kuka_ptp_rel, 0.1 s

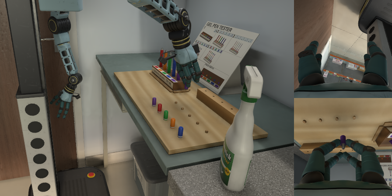R joints 75 84 -102 111 62 -50 -48, 454 -402 1029, 35 -4 -93, 7 100 -1, 9, tips 19 -12 131, 19 13 131, -19 5 130, -19 -6 130. L joints -12 22 -51 45 -147 49 -46, -21 283 643, -51 9 -86, 27 -93 -25, 112, tips 19 66 131, 19 -66 131, -19 -66 131, -19 66 131. Torso joints 898. Base. Camera 15 -1149 1323, 32 86 -40, 94 -32 5

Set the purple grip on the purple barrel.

R: PTP_REL {A1 2.83, A2 -2.31, A3 -0.35, A4 0.26, A5 3.99, A6 -1.07, A7 -7.55}
R: GRIP(0.0)
L: PTP_REL {A1 -0.09, A2 0.11, A3 0.00, A4 0.25, A5 -0.04, A6 0.08, A7 0.09}
